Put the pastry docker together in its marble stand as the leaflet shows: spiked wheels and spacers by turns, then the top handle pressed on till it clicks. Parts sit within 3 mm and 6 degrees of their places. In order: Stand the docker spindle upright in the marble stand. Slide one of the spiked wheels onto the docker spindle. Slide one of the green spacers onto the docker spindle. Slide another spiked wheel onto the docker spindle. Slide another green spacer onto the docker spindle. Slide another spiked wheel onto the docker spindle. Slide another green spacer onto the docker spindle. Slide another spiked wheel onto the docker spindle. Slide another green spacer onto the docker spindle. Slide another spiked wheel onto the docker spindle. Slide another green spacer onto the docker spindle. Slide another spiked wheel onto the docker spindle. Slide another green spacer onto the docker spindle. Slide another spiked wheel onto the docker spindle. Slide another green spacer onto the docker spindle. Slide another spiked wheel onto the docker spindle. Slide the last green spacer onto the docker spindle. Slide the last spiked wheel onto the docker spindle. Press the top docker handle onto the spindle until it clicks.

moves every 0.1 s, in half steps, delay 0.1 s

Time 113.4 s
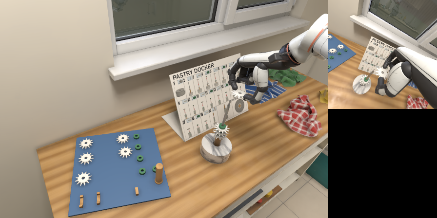C540 R569605399489599497461498592023t523536654i524597656m509564589r485561579l469560572e563537274

Ri501497499m500499503r500500502l501499502
Rm500499504r500499503l501498503
Ri500497499m500499504r500499503
R499498496r500499502l501499502
R497498497
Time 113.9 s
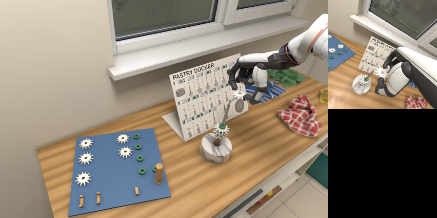C540 R569605399489599497461498592023t524535655i524597657m509563593r486560583l469558575e562537273

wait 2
Rm500500501r500500501l501500501
hold
R492498494
R479500488
R470502485499500498500
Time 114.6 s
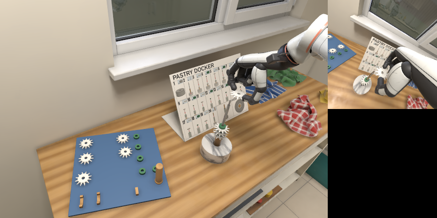C540 R567605398489599497461498592023t524535655i524597657m509563594r486559585l470557577e562536273

R468506485
R475510487
R489516493
R497522497
R499524498
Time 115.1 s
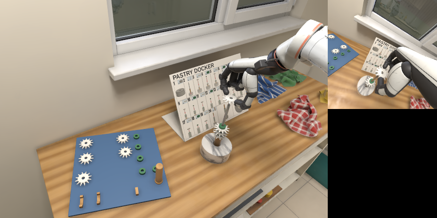C540 R561609395490599497461499592023t524535655i524597657m509563594r486559585l470557577e560535269

R501522497
R501520497
R501514497
hold
hold
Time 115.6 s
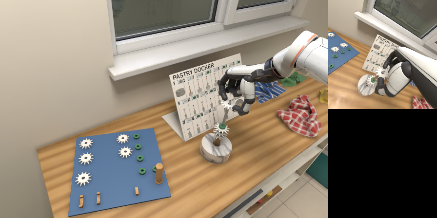C540 R561614395490599497461499592023t524535655i524597657m509563594r486559585l470557577e560535270

hold
hold
R500516500499500504500m500500501
R502536499495500510500t500502499i500498499m500499503r500499502l501499502
R504558499493500517500t500500499i500500499m500499507r500498506l501499505
R503568501492500522500t500499500i500502500m500500509r500499507l500499506
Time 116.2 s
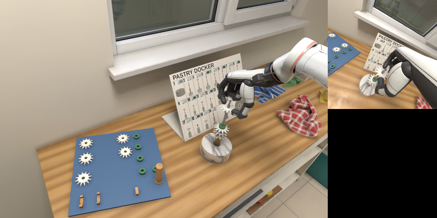C540 R561620395485599494461499592023t524535655i524597656m509562596r486559586l470557578e561536272

R503572501492500520500t500499500m500500508r500499507l500499506
R502566499494500515500t500499500r500500503l500500503
R501548497r500500502l501500502
R501530496501500502500t500498500i500502500
R499512496t501492507i498506506
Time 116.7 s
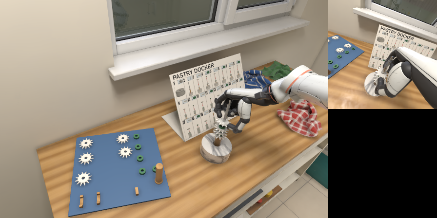C540 R561636396472595489460499592025t524534655i524599656m509562606r486557593l470556585e566541282

Rt496493507
Rt496496505
R499498498
Rt499501500
hold
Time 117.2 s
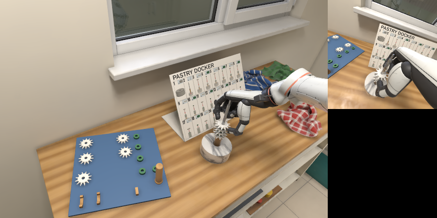C540 R561638395472595489460499592034t520528661i522605662m509562606r486558594l470556585e566541282

Rt502500500
hold
R504496499
R514486504
R526476508
R536476513
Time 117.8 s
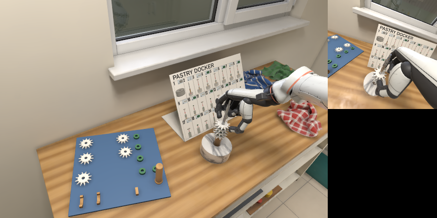C540 R563636396472596489461499592034t522528661i522605662m509562606r486558594l470556585e566541283

R538478519500498500500t501503495i501497495
R513476513499496498500t502508493i502495494
R478472505501492497500t501504494i501495495
R442466498503488497500t501502497i501496498
R420464493504486494500i500495500
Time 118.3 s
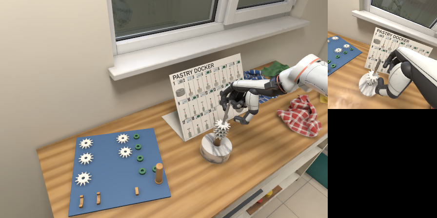C540 R565629400474596488456499590025t523534655i523600657m509562606r486558594l470556585e568543285

R406462491504484494500t500501500
R402464491504484494500t500502500i500497500
R396474491504484494500i500499499
R398488490503482495500t500504500i500497499m500500498r500500499l500500499
R400508491503482497500t500502500i500499500m499500500r500499500l500499500
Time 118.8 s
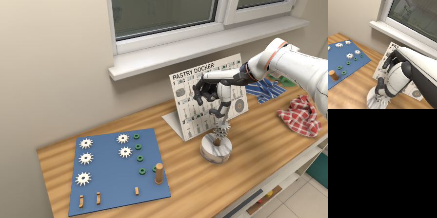C540 R536621397483598488441499581021t523536654i524595656m509562605r486558594l470556585e558539280

R403528492505484496500i500499500m499500500
R410548490503486497500t501503499i501497499m500500498r500500498l500500498
R419562491503486497500t501501500i500501500m500500501r500501500l500501500
R425572491504488499500r500500501
R430576492504488499500m500500502l501500501
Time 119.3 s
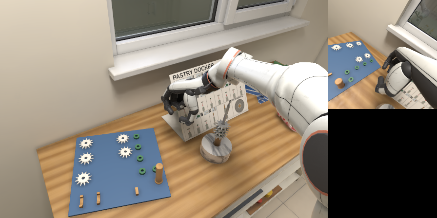C540 R514633395488599489431500572017t524539654i525594656m508561604r486557593l470556584e552540282

R432576493504488499500
R432578493506488498500
R432578491505490496500
R432578491503490497500
R435574494504492499500
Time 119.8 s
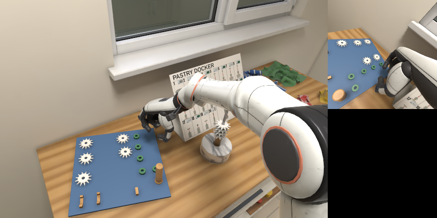C540 R494654393493599491423501564019t524538654i524595656m509562606r486557594l470556585e545545290

R440568497504494501500
R455548498
R470532497
R489514499
hold
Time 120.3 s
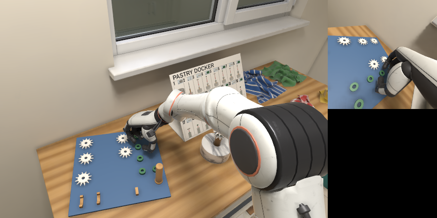C540 R481669393494599492421500561019t524538654i524595656m509562606r486557594l470556585e538551297

R502498499500500500500
hold
hold
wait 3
R504498499
hold
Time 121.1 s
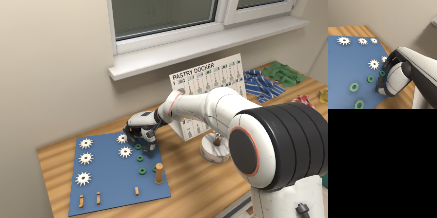C540 R481669393494599492421500561019t524538654i524595656m509562606r486557594l470556585e538551297

hold
hold
R498510513501500502500
R494524525503500503500
R494530525
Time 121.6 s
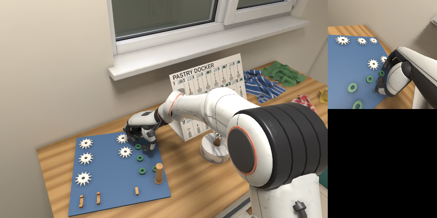C540 R481671395493599492421500561019t524538654i524595656m509562606r486557594l470556585e538552298

R494526519503502503500
R497522511
R501518502
R502510499500500500500
hold
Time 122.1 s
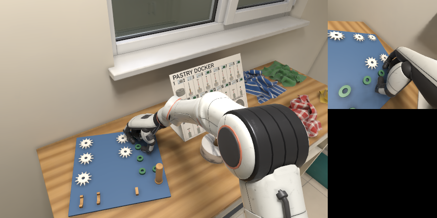C540 R480677399492599493421498561018t524538654i524595656m509562606r486557594l470556585e537557304

hold
Rt500503500i500498500
R501500497t500505500i500495500
hold
Rt500503501i501495501
Ri501496501
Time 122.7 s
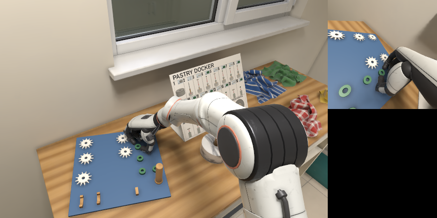C540 R480677399492599493421498561012t525543654i524592656m509561605r486557594l470556585e537557304

Ri501495500
Rt500502500i500495500
Rt500498500i500499500
Rt500501499i500498499m500500499r500501498l500500499
Rt500503499i500497498m500499495r500500496l500500496
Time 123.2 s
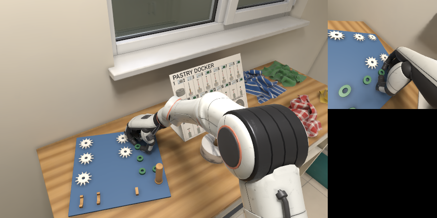C540 R480677399492599493421498561009t525544655i525587657m509561605r486557594l470556585e537557304

Rr500500496l501500496
Rt500504499i500496499m500500495r500500496l501501496
Rm500500495r500500496l501501496
Rt500504499i501496499r500500496
Rm500500496r500501496l500501497
